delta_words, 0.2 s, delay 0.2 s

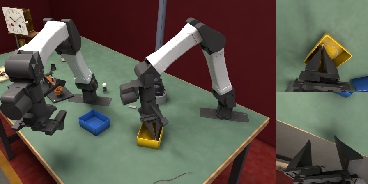R -287 520 643, 0 100 7, 98 1 -18, 75. L 63 619 696, 14 99 -10, -97 11 -21, 5. Camera 636, 0 52 85, 100 0 0

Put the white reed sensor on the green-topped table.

L left 1 up 12 tipright 1 close 5
